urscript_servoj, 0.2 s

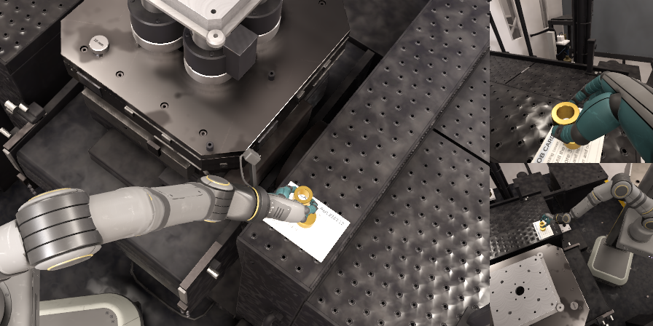R joints 89 50 19 93 43 -28 15, 211 -596 833, 53 -50 -69, -69 -73 0, 19, tips 12 17 104, 12 59 105, 6 37 53. Torso joints 506. Camera -200 -384 1893, 42 -10 -90, -13 -99 4
servoj([1.5613, 0.8804, 0.3389, 1.6313, 0.7456, -0.4884, 0.2685])
rq_move(196)
set_thumb([0.012, 0.017, 0.104])
set_index([0.012, 0.059, 0.105])
set_middle([0.006, 0.037, 0.053])
set_torso([0.506])

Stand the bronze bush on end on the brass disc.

servoj([1.5930, 0.9986, 0.3397, 1.5437, 0.6360, -0.4931, 0.3218])
rq_move(245)
set_thumb([0.014, 0.035, 0.100])
set_index([0.015, 0.041, 0.100])
